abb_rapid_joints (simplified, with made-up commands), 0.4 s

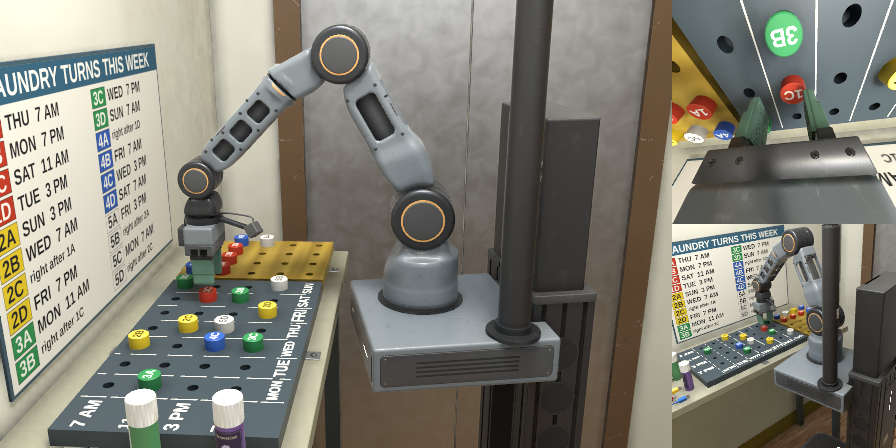R joints 11 20 115 0 44 0, 457 -75 73, 0 0 -100, 19 98 0, 45. Torso joints 540. Base. Camera 328 1158 540, -9 -95 -29, -99 10 -2
MoveAbsJ [10.8,20.2,115.5,-0.1,44.0,0.1], v10, fine, tool0;
g_MoveTo 45.0;
Set_torso [540.1];
Set_base [0.0,0.0,0.0];

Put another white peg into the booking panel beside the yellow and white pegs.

MoveAbsJ [23.0,18.5,116.5,0.0,44.8,-12.1], v300, fine, tool0;
